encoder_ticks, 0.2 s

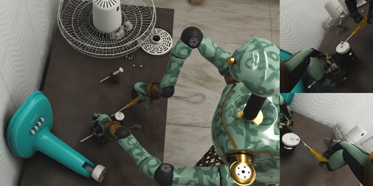R joints 132 13 28 121 67 56 -25, 422 -166 55, 16 7 -98, 70 -71 6, 10, tips 13 27 104, 18 49 106, 4 49 105. L joints 92 10 73 62 92 29 -172, 531 -36 49, 13 -11 -99, -68 72 -17, 71, tips 4 1 104, 18 -84 106, 3 -81 105. Torso joints 568. Camera 373 714 1615, 2 -50 -86, -100 -9 3
3555,2191,2363,3430,2813,2687,1765,10,13,27,104,18,49,106,4,49,105,3089,2163,2875,2749,3093,2381,95,71,4,1,104,18,-84,106,3,-81,105,568

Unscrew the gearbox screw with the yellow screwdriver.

3564,2208,2355,3444,2805,2679,1764,1,18,44,98,17,36,101,4,44,102,3082,2164,2874,2751,3090,2371,92,56,15,-47,94,17,-54,107,3,-64,104,568
